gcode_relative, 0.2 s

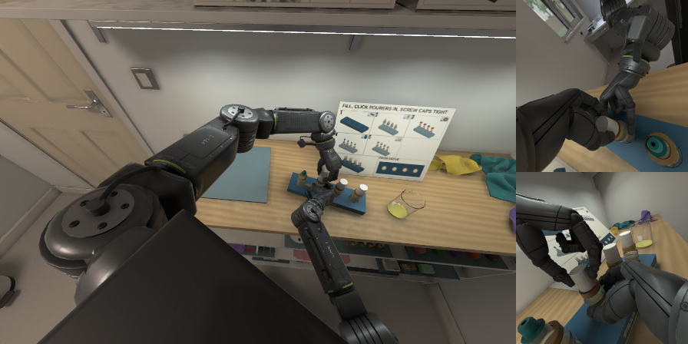R 564 65 907, 73 50 -46, 57 -82 0, 29, tips 14 16 105, 20 58 105, 6 57 105, -8 36 47, -18 35 42. L 569 69 958, 0 0 -100, 36 93 0, 19, tips 13 -21 104, 21 -53 105, 5 -53 105, -8 -34 48, -18 -34 44. Base. Head 36 52. Camera 116 44 1480, 49 36 -79, 59 -81 0

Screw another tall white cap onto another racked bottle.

T1 G91 G1 X0.0 Y0.0 Z0.0 A0.0 B0.0 C0.0 S13.9
T2 G91 G1 X0.1 Y0.8 Z-0.2 A-0.3 B0.1 C-0.1 S4.4
T2 M100 (thumb) -1.5 6.2 2.1
T2 M100 (index) 0.5 -2.6 1.4
T2 M100 (middle) 0.1 -3.0 1.7
T2 M100 (ring) -1.0 -0.9 -0.7
T2 M100 (little) -0.3 -0.9 -1.0
